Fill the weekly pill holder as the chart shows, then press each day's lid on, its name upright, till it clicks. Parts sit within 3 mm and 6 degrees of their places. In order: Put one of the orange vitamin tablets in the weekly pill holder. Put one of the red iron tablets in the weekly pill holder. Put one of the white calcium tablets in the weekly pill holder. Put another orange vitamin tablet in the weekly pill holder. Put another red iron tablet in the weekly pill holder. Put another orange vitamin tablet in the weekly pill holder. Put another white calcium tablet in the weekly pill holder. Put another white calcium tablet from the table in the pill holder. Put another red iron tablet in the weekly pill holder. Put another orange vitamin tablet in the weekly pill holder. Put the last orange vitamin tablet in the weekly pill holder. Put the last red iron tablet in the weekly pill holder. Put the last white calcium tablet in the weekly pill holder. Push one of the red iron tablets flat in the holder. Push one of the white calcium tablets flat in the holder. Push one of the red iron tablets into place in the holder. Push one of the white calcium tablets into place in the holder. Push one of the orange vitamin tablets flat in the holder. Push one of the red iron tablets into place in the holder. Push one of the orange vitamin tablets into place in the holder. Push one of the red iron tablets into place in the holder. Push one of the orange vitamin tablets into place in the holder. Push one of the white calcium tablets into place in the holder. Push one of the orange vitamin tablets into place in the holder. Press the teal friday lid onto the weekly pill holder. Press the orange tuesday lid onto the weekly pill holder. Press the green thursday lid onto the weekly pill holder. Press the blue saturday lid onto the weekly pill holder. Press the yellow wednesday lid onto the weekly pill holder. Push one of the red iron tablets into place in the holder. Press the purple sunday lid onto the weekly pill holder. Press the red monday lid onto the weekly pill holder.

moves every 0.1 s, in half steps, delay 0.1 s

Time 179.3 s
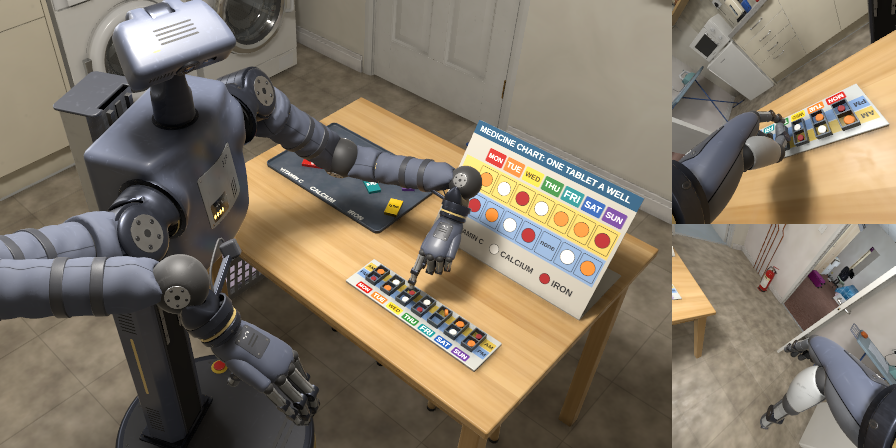C542 R479713402500600500594500467096t515488623i521606624m504606625r487607622l472604602e376662404 L554796540497600495552506585000t532422595i529390621m505460564r490462559l478463554e505759599

L561500474498486500500
L581500465500482500500
L581502463500482500500
L553500476500488500500
hold
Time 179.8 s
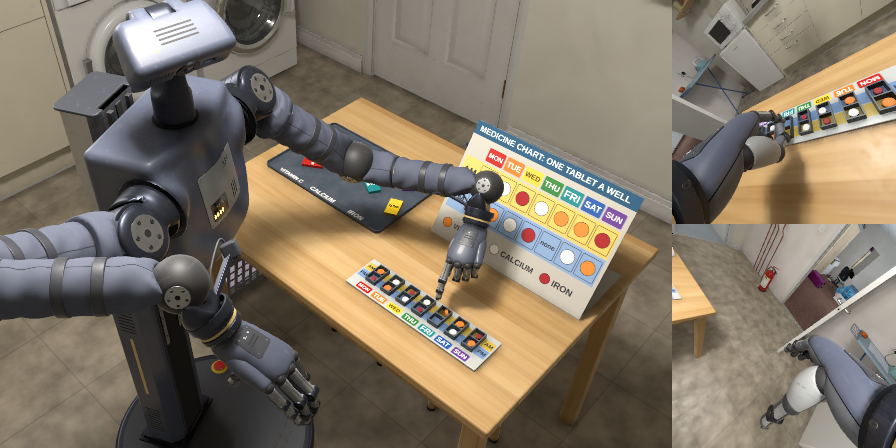C542 R479713402500600500594500467096t515488623i521606624m504606625r487607622l472604602e376662404 L569796533497600494541507591000t532422595i529390621m505460564r490462559l478463554e514755588

hold
hold
hold
hold
hold
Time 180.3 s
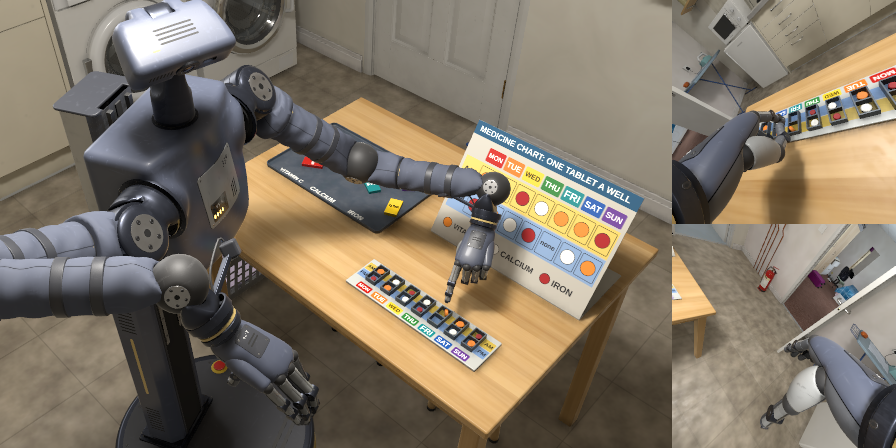C542 R479713402500600500594500467096t515488623i521606624m504606625r487607622l472604602e376662404 L572796532497600494539507592000t532422595i529390621m505460564r490462559l478463554e515754587

L500500500
L500502500
L502514498
L502526498
L502528498
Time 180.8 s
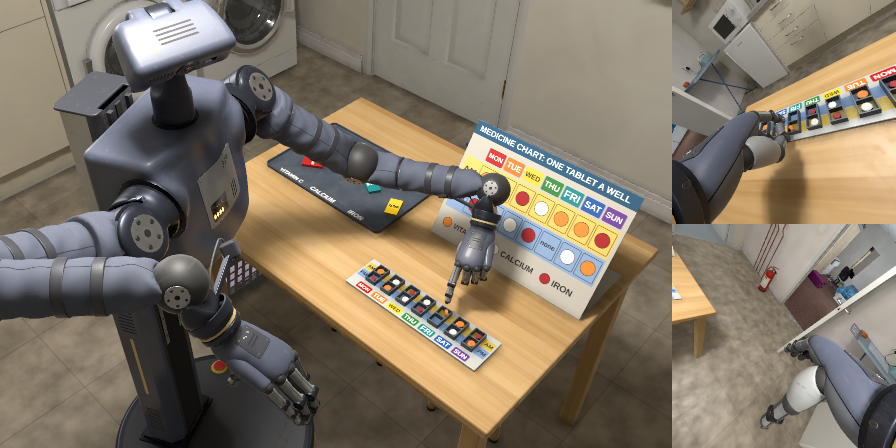C542 R479713402500600500594500467096t515488623i521606624m504606625r487607622l472604602e376662404 L572797532497600494539507592000t532422595i529390621m505460564r490462559l478463554e515754586

L500524498
L500516500
L500510500
L496504499
L494502501
